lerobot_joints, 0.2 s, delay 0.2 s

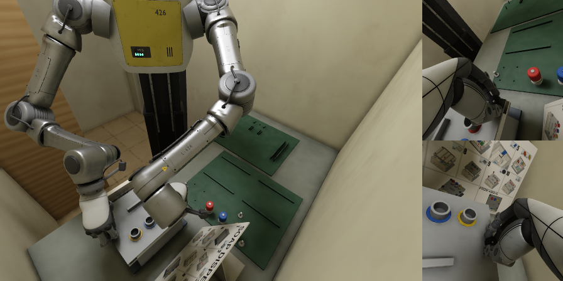R joints 28 36 -51 104 14 -67 55, 623 -161 131, 0 1 -100, 99 14 0, 14, tips 16 36 133, 27 64 135, 5 70 136, -11 45 62. L joints 72 16 -85 60 107 -95 -134, 583 51 131, 0 0 -100, 99 -17 0, 16, tips 16 -36 134, 25 -68 136, 7 -68 135, -11 -45 62. Torso joints 927. Base. Camera 924 49 752, -72 18 -67, 19 98 6
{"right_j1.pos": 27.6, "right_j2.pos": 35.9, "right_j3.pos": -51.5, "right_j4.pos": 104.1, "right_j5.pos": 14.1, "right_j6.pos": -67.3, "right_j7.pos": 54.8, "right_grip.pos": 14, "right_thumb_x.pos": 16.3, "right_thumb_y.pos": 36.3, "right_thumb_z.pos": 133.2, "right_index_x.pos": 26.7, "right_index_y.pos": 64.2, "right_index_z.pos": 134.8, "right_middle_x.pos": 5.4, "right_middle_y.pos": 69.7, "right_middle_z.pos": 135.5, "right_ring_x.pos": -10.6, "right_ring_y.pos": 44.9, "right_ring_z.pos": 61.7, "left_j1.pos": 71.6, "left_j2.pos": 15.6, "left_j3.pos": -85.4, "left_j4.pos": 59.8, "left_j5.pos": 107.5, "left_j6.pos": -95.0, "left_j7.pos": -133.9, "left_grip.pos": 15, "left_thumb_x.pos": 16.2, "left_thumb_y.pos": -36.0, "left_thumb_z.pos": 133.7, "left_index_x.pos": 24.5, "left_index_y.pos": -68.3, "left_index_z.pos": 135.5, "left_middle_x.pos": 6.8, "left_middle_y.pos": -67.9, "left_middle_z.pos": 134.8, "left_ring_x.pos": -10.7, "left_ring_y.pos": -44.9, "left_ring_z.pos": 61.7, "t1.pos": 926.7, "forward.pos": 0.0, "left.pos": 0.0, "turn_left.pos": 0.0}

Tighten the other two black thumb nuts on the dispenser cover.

{"right_j1.pos": 26.5, "right_j2.pos": 30.7, "right_j3.pos": -49.5, "right_j4.pos": 102.4, "right_j5.pos": 6.3, "right_j6.pos": -77.5, "right_j7.pos": 65.8, "right_grip.pos": 0, "right_thumb_x.pos": 19.4, "right_thumb_y.pos": 72.1, "right_thumb_z.pos": 115.9, "right_index_x.pos": 22.8, "right_index_y.pos": 49.6, "right_index_z.pos": 129.2, "right_middle_x.pos": 5.5, "right_middle_y.pos": 46.7, "right_middle_z.pos": 124.5, "right_ring_x.pos": -11.6, "right_ring_y.pos": 47.1, "right_ring_z.pos": 60.0, "left_j1.pos": 72.7, "left_j2.pos": 13.5, "left_j3.pos": -88.4, "left_j4.pos": 60.8, "left_j5.pos": 103.1, "left_j6.pos": -98.2, "left_j7.pos": -144.2, "left_grip.pos": 1, "left_thumb_x.pos": 20.8, "left_thumb_y.pos": -73.7, "left_thumb_z.pos": 114.9, "left_index_x.pos": 21.9, "left_index_y.pos": -46.0, "left_index_z.pos": 126.6, "left_middle_x.pos": 6.0, "left_middle_y.pos": -48.7, "left_middle_z.pos": 125.0, "left_ring_x.pos": -10.7, "left_ring_y.pos": -46.3, "left_ring_z.pos": 59.9, "t1.pos": 927.3, "forward.pos": 0.1, "left.pos": 0.0, "turn_left.pos": 0.0}
